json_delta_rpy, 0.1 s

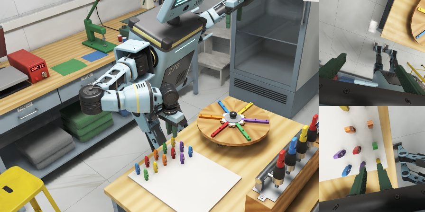R 310 -360 103, 0 0 -100, -99 11 0, 24. L 276 256 400, 0 0 -100, 0 -100 0, 110. Base. Camera 1028 -1241 1023, -55 62 -56, 78 61 -8

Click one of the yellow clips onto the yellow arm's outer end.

{"right": {"position": {"x": -0.1, "y": -0.2, "z": -2.3}}}
